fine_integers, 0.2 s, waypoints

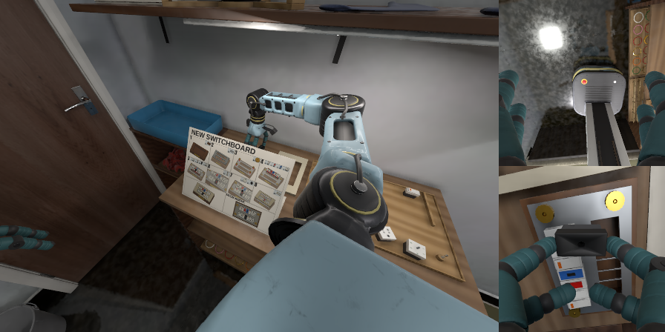R 424 -580 131, -1 -1 -100, 1 100 -1, 41, tips 19 -29 131, 19 28 131, -19 14 109, -19 -13 109. L 523 141 271, 0 0 -100, 0 -100 0, 112, tips 19 66 131, 19 -66 131, -19 -66 131, -19 66 131. Base. Head -54 46. Camera 101 -68 623, 40 -57 -72, -81 -58 0
42412,-57989,13121,-193,-31338,116,4103,1862,-2894,13150,1857,2829,13128,-1857,1395,10869,-1857,-1334,10898,52266,14149,27097,-31390,-1,19,11170,1857,6610,13104,1857,-6610,13103,-1857,-6610,13103,-1857,6613,13102,0,0,0,-9490,7994

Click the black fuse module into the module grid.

48808,-53779,12839,1913,-31392,128,2654,1862,-2555,13116,1857,2197,13025,-1857,1400,10861,-1857,-1329,10905,52262,14155,27090,-31395,-4,42,11170,1857,6610,13104,1857,-6610,13103,-1857,-6610,13103,-1857,6613,13101,-1,-5,0,-9463,7989
